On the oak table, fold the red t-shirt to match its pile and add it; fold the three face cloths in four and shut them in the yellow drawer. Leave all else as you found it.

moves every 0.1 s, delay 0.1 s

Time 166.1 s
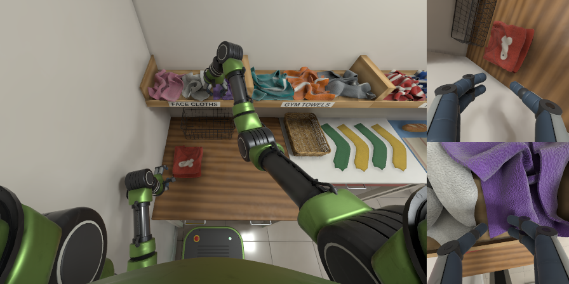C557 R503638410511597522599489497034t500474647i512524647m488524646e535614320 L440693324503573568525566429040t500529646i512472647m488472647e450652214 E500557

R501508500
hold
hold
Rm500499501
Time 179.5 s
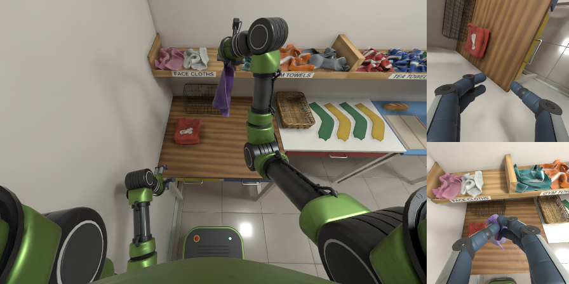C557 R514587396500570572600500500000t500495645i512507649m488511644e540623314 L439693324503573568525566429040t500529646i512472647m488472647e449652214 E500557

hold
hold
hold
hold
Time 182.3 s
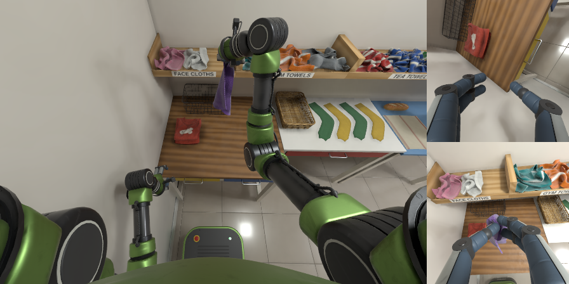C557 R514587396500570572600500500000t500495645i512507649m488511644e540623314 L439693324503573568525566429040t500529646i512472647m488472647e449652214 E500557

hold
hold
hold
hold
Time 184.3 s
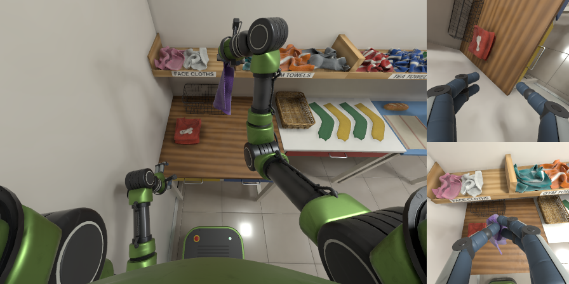C557 R514587396500570572600500500000t500495645i512507649m488511644e540623314 L442690326503570572533567433066t500542646i512459647m488459647e449652213 E500557

L524475512509489487500
L526475512509489487500
L527475513509489487500
L527475513509489487500
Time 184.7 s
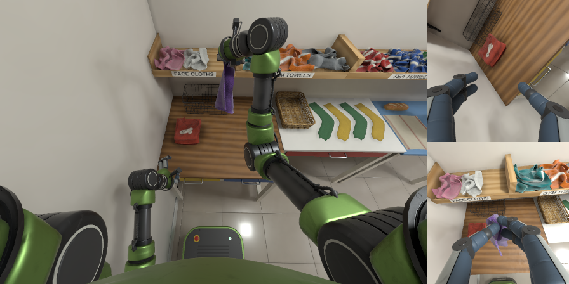C557 R514587396500570572600500500000t500495645i512507649m488511644e540623314 L450681330502562579551567446069t500544646i512458647m488457647e446652211 E500557

L528474514509489487500
L529475515509489487500
L530475515509489487500
L530475515509488487500
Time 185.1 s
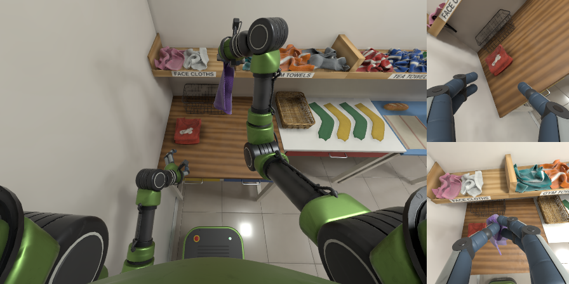C557 R514587396500570572600500500000t500495645i512507649m488511644e540623314 L460672336500553585568562461069t500544646i512458647m488457647e441652212 E500557

L530475515509489487500
L531475516509489488500
L532476517509490487500
L533476517509490487500
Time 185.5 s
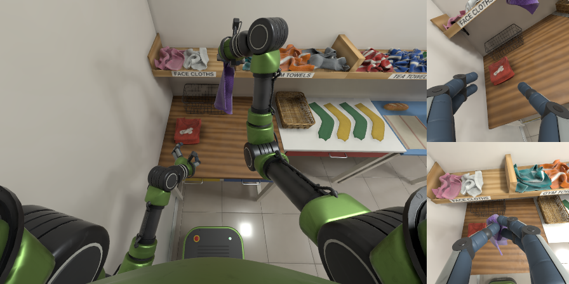C557 R514587396500570572600500500000t500495645i512507649m488511644e540623314 L470663342495544589581554478069t500544646i512458647m488457647e436653216 E500557

L534476518509491486500
L534476518510491486500
L535476519510492486500
L536476519510492486500
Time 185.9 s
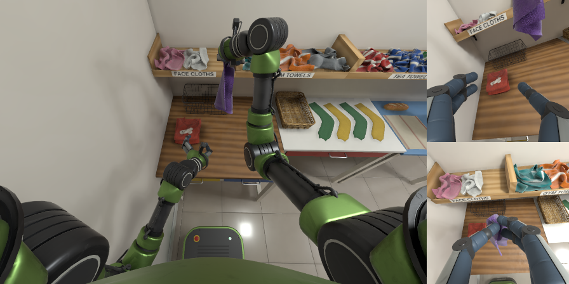C557 R514587396500570572600500500000t500495645i512507649m488511644e540623314 L482655349490536593591541494069t500544646i512458647m488457647e435655225 E500557

L538476520510492486500
L539476520510492486500
L540476521510492486500
L541476521510492486500
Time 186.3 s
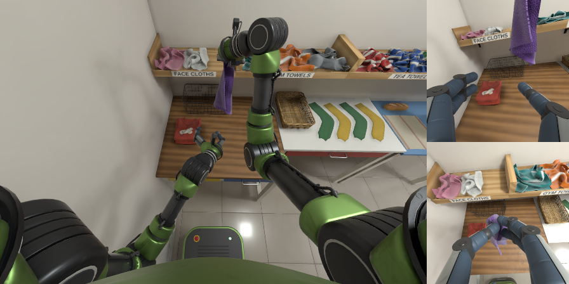C557 R514587396500570572600500500000t500495645i512507649m488511644e540623314 L495646357485526595596525508069t500544646i512458647m488457647e439657236 E500557

L539478520510492487500
L536480518509493488500
L529484515507495490500
L521488510505497493500
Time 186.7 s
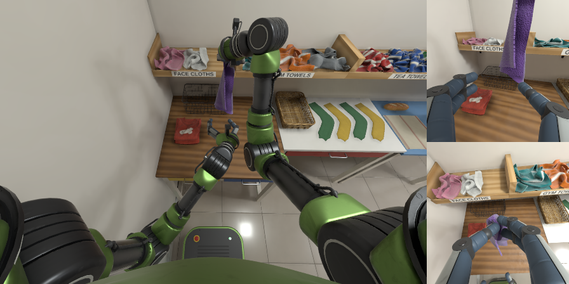C558 R514587395499570572600500501000t500495645i512507649m488511644e541623313 L508638363478518596597508521069t500544646i512458647m488457647e449657245 E500557

L511493505
hold
hold
hold
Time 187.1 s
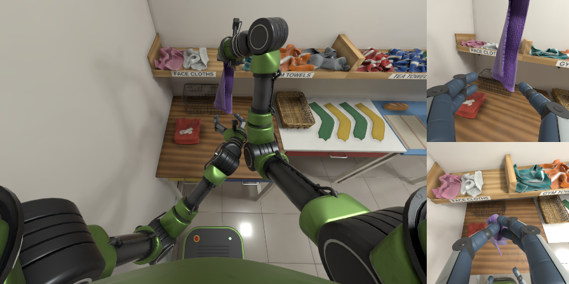C558 R514587395499570572600500501000t500495645i512507649m488511644e540623313 L514635366476515596597501524069t500544646i512458647m488457647e454656249 E500557

hold
hold
hold
hold
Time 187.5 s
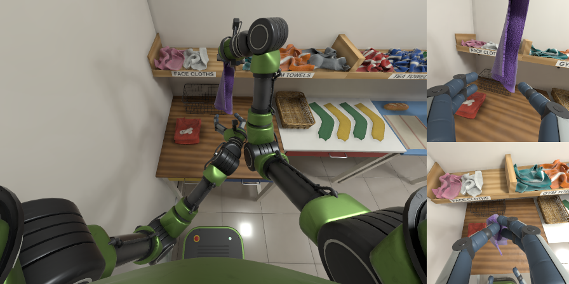C558 R514587395499570572600500501000t500495645i512507649m488511644e541623313 L514635366476515596597501524069t500544646i512458647m488457647e454656250 E500557

L499499498
hold
hold
hold
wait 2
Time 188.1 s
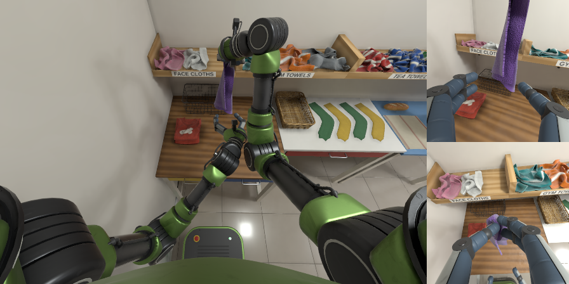C558 R514587395499570572600500501000t500495645i512507649m488511644e541623313 L514635366476515596597501524069t500544646i512458647m488457647e454656249 E500557

L499499501t500496500i500504500m500504500
L499499504t500489500i500511500m500512500
L499499509t500493500i500507500m500507500
L498500513t500492499i500507499m500506499
L497500516t500497500i500503500m500503500
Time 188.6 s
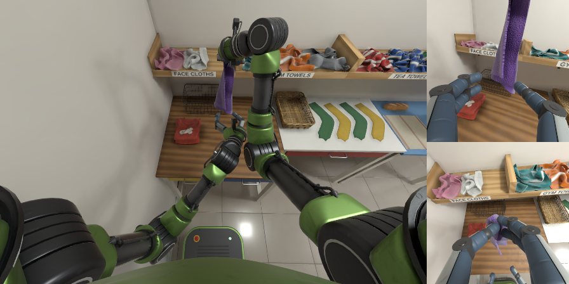C558 R514587395499570572600500501000t500495645i512507649m488511644e541623313 L513635368476515596597501524054t500536646i512465647m488465647e454656250 E500557

L497500517t500491498i500506499m500507499
L497499518t500482495i500514497m500515497
L497500518t500497500i500503500m500503500
L496500518t500505502i500498501m500498501
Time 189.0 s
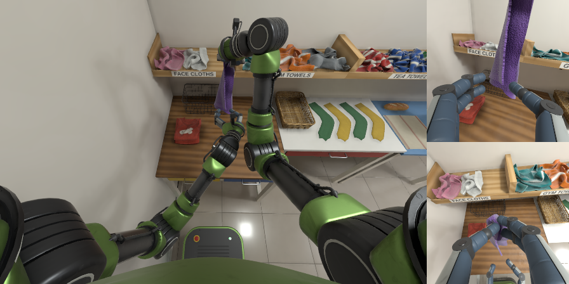C558 R514587395499570572600500501000t500495645i512507649m488511644e540623313 L512635375476515596597501524032t500524643i512474645m488474645e456655253 E500557

L496501517t500510503
L495502516
L496502515
L496501512
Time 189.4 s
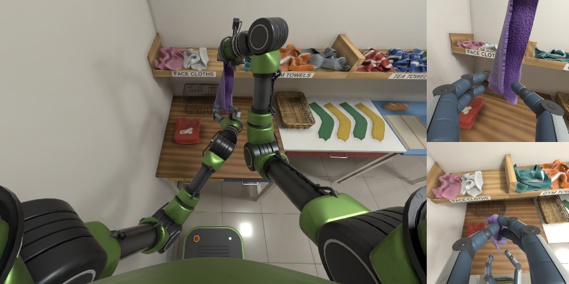C558 R514587395499570572600500501000t500495645i512507649m488511644e540623313 L511636381476515596597501524045t500532646i512470647m488470647e458654257 E500557

L497501508
hold
L499500501
hold
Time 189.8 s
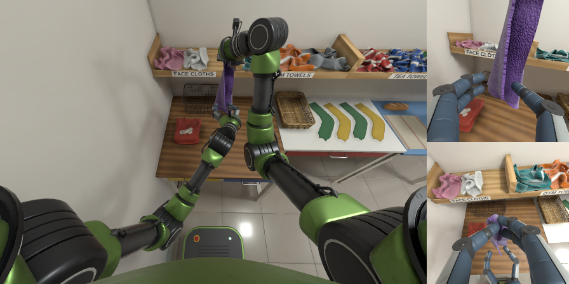C558 R514587395499570572600500501000t500495645i512507649m488511644e541623313 L510637384476515596597501524045t500532646i512469647m488470647e458654259 E500557

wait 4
Lt500495500i500505500m500505500
hold
Lt500495500i500505500m500505500
Lt500495500i500505500m500505500
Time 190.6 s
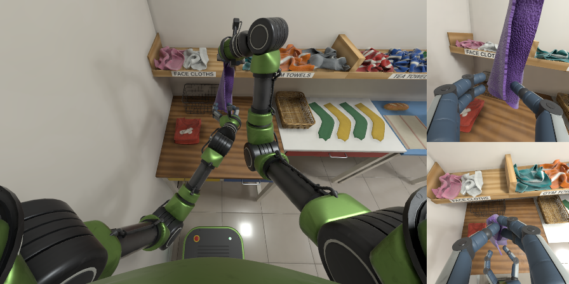C558 R514587395499570572600500501000t500495645i512507649m488511644e541623313 L510637385476515596597501524039t500529646i512472647m488472647e458654259 E500557

Lt500495500i500505500m500505500
Lt500495500i500505500m500505500
Lt500495500i500505500m500505500
Lt500495500i500505500m500505500
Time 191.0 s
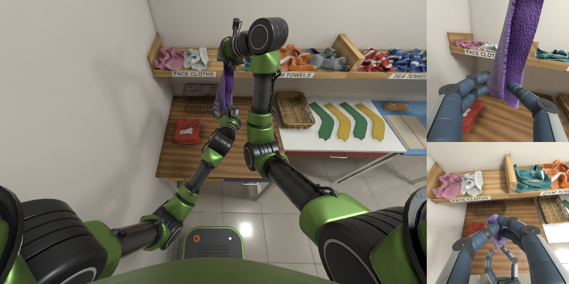C558 R514587395499570572600500501000t500495645i512507649m488511644e541623313 L510637385476515596597501524028t500523646i512478647m488478647e458654259 E500557

Lt500495500i500505500m500505500
Lt500495500i500505500m500505500
Lt500495500i500505500m500505500
Lt500495500i500505500m500505500
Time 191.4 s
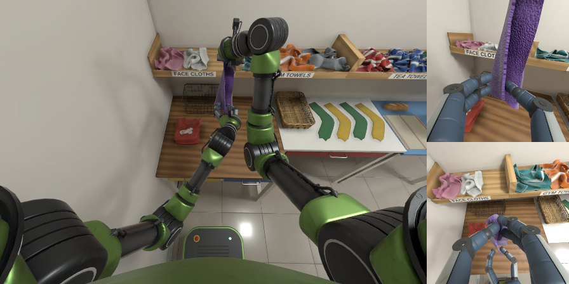C558 R514587395499570572600500501000t500495645i512507649m488511644e541623313 L510637385476515596597501524017t500518646i512483647m488483647e458654259 E500557

Lt500495500i500505500m500505500
Lt500495500i500505500m500505500
Lt500495500i500505500m500506500
Lt500495500i500505500m500506500
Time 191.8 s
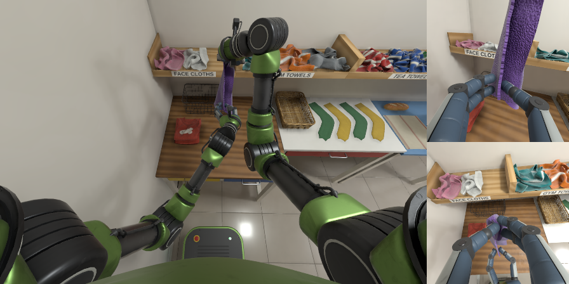C558 R514587395499570572600500501000t500495645i512507649m488511644e541623313 L510637385476515596597501524006t500512646i512488647m488489647e458654259 E500557

Lt500495500i500505500m500506500
Lt500494500i500506500m500506500
Lt500495499i500507499m500507499
Lt500498499i500508499m500508499
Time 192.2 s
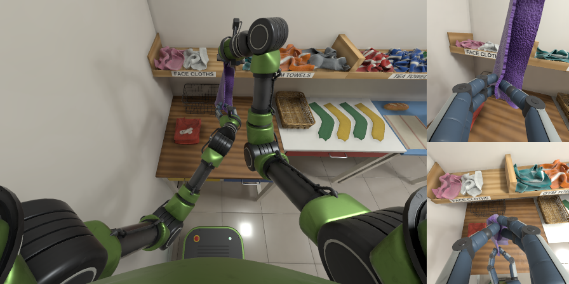C558 R514587395499570572600500501000t500495645i512507649m488511644e541623313 L510637385476515596597501524001t500509647i512492648m488492648e458654259 E500557

Lt500490495i500508496m500509496
Lt500477489i500516492m500517491
Lt500467480i500524486m500525485
Lt500465477i500526484m500527483
Li500526485m500527484
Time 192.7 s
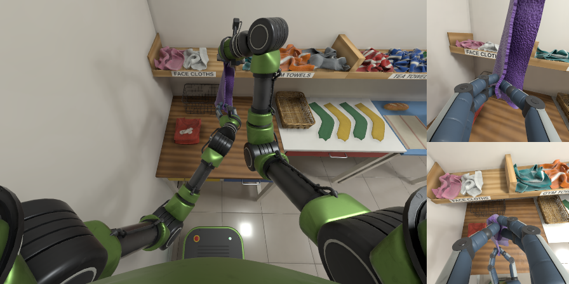C558 R514587395499570572600500501000t500495645i512507649m488511644e541623313 L510637385476515596597501524000t500509647i512494648m488495648e458654259 E500557

Lt500468479
hold
hold
hold
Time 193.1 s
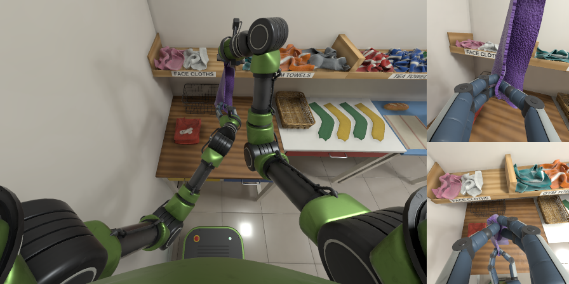C558 R514587395499570572600500501000t500495645i512507649m488511644e541623313 L510637385476515596597501524000t500507646i512494647m488496647e458654259 E500557

hold
hold
hold
hold
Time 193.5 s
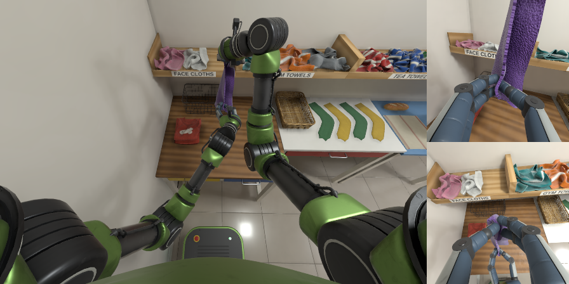C558 R514587395499570572600500501000t500495645i512507649m488511644e541623313 L510637385476515596597501524000t500507646i512494647m488496647e458654259 E500557

hold
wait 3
R501501496501499499500 L498500499499501501500
R503504494502498497500 L495502498498502503500
R505507490504496495500 L491504498496503506500
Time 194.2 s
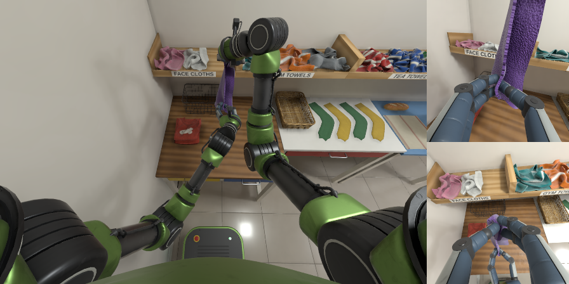C558 R514587395499569572600500502000t500495645i512507649m488511644e541623313 L510637385476515596597501524000t500507646i512494647m488496647e458654259 E500557

R507510488505495493500 L488505497495505509500
R509513485506494491500 L486507497494507511500
R510516484507493490500 L484508497494508512500
R510518483508493490500 L485509496493508513500
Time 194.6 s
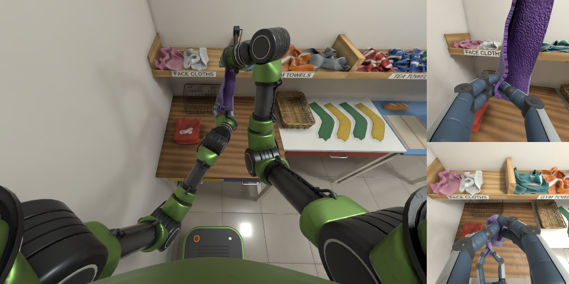C558 R516590392500565576599492507000t500495645i512507649m488511644e542628309 L506639384480519596598512518000t500506646i512494647m488496647e456654258 E500557

R510519483507493489500 L485509495493508513500
R509520484507493489500 L486509494493508513500
R509520484507493489500 L486510494493508513500
R509522484507493490500 L486510494492507513500
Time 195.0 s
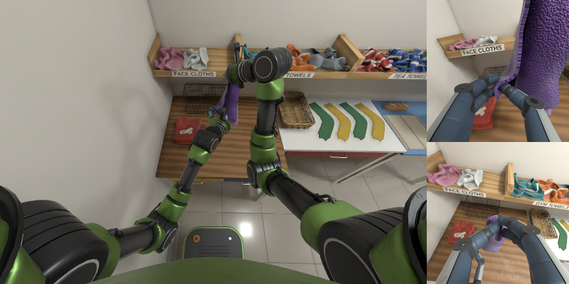C558 R520597386501558581597478514000t500495645i512507649m488511644e544635301 L501643383486524596596528506000t500506645i512494647m488497647e454655257 E500557

R510522484507493490500 L487510494492507513500
R509523485506493489500 L488510494493508513500
R509524485504493488500 L488511493495508514500
R509526485502493487500 L488512491495508514500
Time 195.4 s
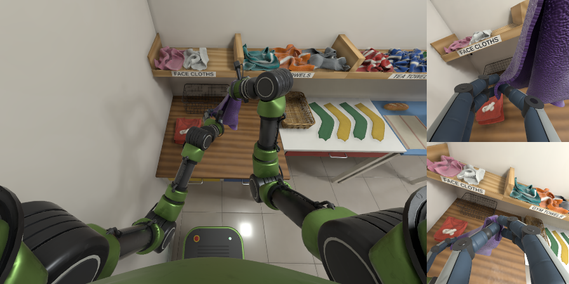C558 R523605382501551586592465520000t500495645i512507649m488511644e547643291 L497646381491531595590543494000t500506645i512494647m488497647e453655257 E500557

R509527486501493486500 L488513489496508514500
R508528486501492486500 L489513488496508514500
R508530486501493486500 L489513487496508514500
R508531486502493486500 L490513486495508514500
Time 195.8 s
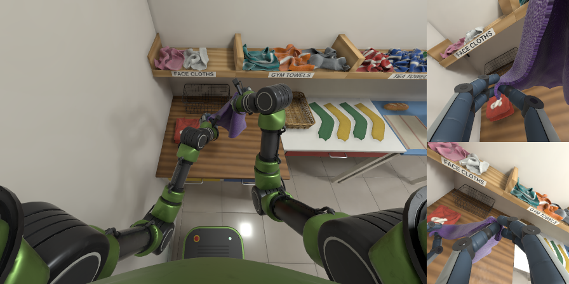C558 R527614377501548588582450527000t500495645i512507649m488511644e549648282 L493651378495535593580557483000t500506645i512494647m488497647e451655255 E500557

R508532486502493487500 L490513485495508514500
R507532486501493487500 L491513485496508514500
R507532486501493486500 L491513485496508514500
R506532487501493486500 L492513486496508514500
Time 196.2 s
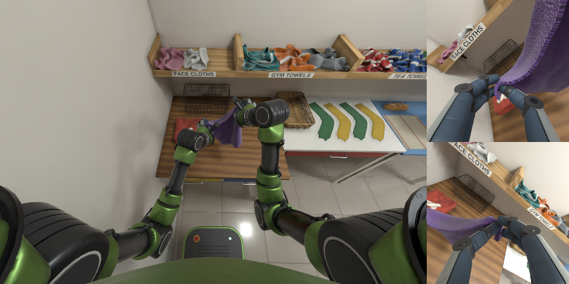C558 R529626373501546589571437532000t500495645i512507649m488511644e551652271 L489656373498540592567569472000t500505645i512495647m488497647e450656253 E500557

R506532487501492486500 L493512486495509514500
R505532487500492487500 L493511487496509514500
R505531487499491488500 L494510488496509513500
R505530488498490488500 L495510488496510511500
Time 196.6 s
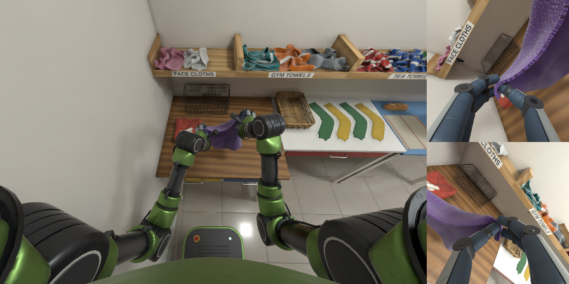C558 R532637369500545589556426537000t500495645i512507649m488511644e553655260 L487661369501544590551577462000t500505645i512495647m488497647e449656251 E500557

R505529488496489489500 L495510489495510510500
R504529489495489489500 L495509489495511510500
R504529489495488489500 L495509489496511510500
R504529489495488489500 L495508489496511510500
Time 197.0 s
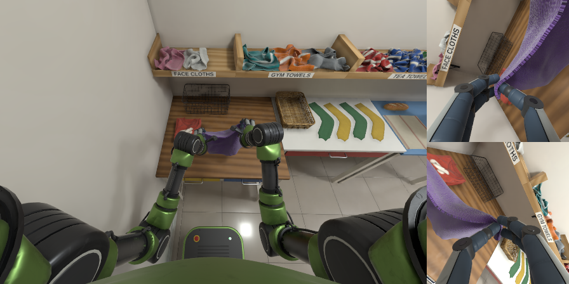C558 R533648365495548587539421546000t500495645i512507649m488511644e554656254 L485665365505550587535580452000t500505645i512495647m488497647e449656250 E500557

R504529489495488489500 L496508489496511510500
R503530489494489489500 L496507490495511510500
R503529490495489489500 L497507490495511510500
R502527491495489490500 L497506491496510509500
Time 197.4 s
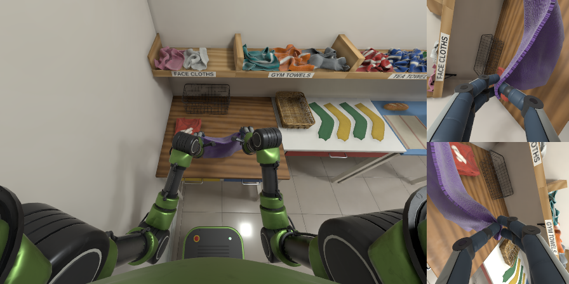C558 R535659361489554583521419555000t500495645i512507649m488511644e555656250 L484668361511555583518581444000t500505645i512495647m488497647e448656250 E500557

R501524491496490491500 L498506492496509508500
R501519493496492492500 L498504493497507507500
R500514494497494494500 L499503495498506505500
R500508496
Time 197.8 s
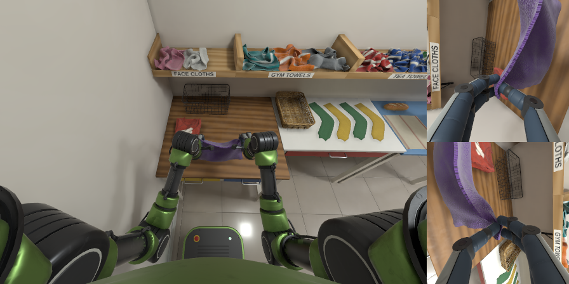C558 R535668359486560579505421561000t500495645i512507649m488511644e555657248 L483670359514560579503579439000t500505645i512495647m488497647e449656250 E500557

L500500498
hold
hold
hold
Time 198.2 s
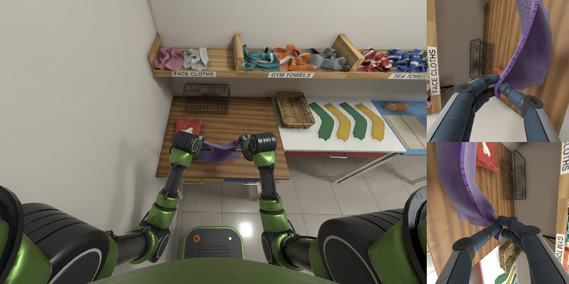C558 R535671358485562577501422562000t500495645i512507649m488511644e555657247 L483671358515561578500578438000t500505645i512495647m488497647e449656250 E500557

hold
hold
hold
hold
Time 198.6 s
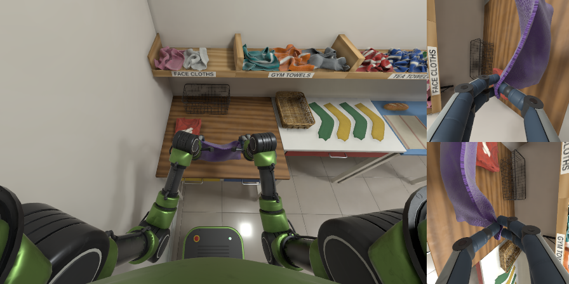C558 R535671358485562577501422562000t500495645i512507649m488511644e555657247 L483671358515561578500578438000t500505645i512495647m488497647e449656250 E500557

hold
hold
hold
hold
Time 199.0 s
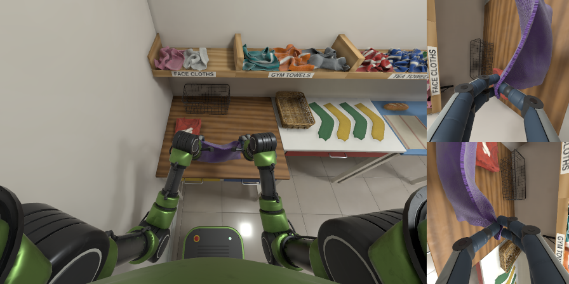C558 R535671358485562577501422562000t500495645i512507649m488511644e555657247 L483671358515561578500578438000t500505645i512495647m488497647e449656250 E500557

hold
hold
hold
hold
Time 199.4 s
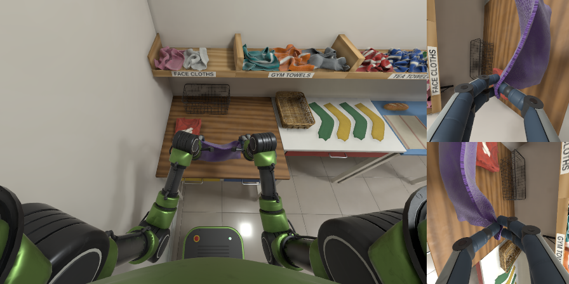C558 R535671358485562577501422562000t500495645i512507649m488511644e555657247 L483671358515561578500578438000t500505645i512495647m488497647e449656250 E500557

hold
hold
hold
hold
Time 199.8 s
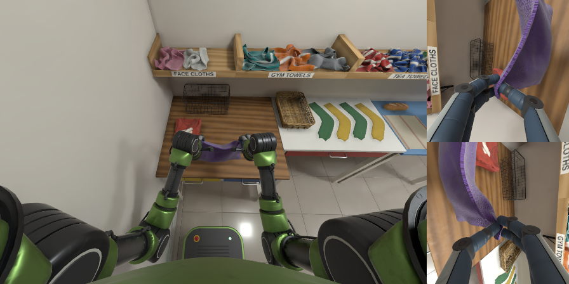C558 R535671358485562577501422562000t500495645i512507649m488511644e555657247 L483671358515561578500578438000t500505645i512495647m488497647e449656250 E500557

hold
hold
hold
hold
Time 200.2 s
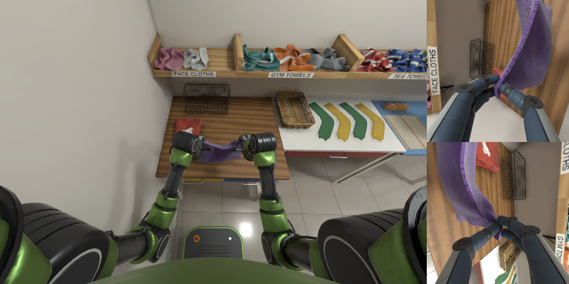C558 R535671358485562577501422562000t500495645i512507649m488511644e555657247 L483671358515561578500578438000t500505645i512495647m488497647e449656250 E500557

hold
hold
hold
hold
